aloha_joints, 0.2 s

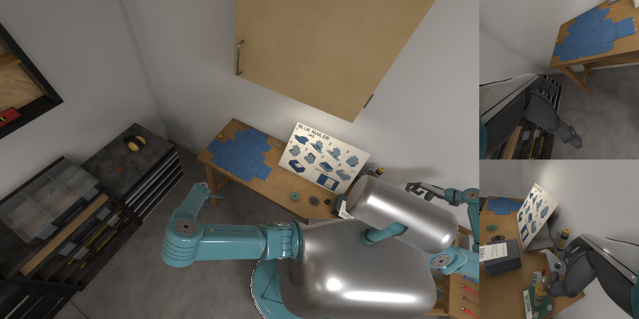R joints -26 66 40 95 108 -74 -21, 353 -476 208, -12 44 -89, 96 27 0, 17, tips 18 24 107, 17 67 108, 7 45 62. L joints 32 121 -64 122 79 -26 38, 285 525 192, -17 -4 -99, -95 -26 17, 96, tips 15 12 123, 21 -106 124, 4 -106 125. Torso joints 373. Base. Camera -133 383 1149, 57 -1 -82, 4 -100 4
[0.558, 2.117, -1.112, 2.137, 1.373, -0.446, 0.656, 1.00, 0.015, 0.012, 0.123, 0.021, -0.106, 0.124, 0.004, -0.106, 0.125, -0.462, 1.145, 0.691, 1.652, 1.882, -1.284, -0.362, 0.18, 0.018, 0.024, 0.107, 0.017, 0.067, 0.108, 0.007, 0.045, 0.062, 0.373, 0.000, 0.000, 0.000]

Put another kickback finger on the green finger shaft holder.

[0.558, 2.117, -1.111, 2.136, 1.371, -0.447, 0.657, 1.00, 0.015, 0.012, 0.123, 0.021, -0.106, 0.124, 0.004, -0.106, 0.125, -0.469, 1.132, 0.713, 1.630, 1.873, -1.300, -0.367, 0.02, 0.018, 0.035, 0.102, 0.020, 0.053, 0.101, 0.007, 0.045, 0.063, 0.373, 0.000, 0.000, 0.000]
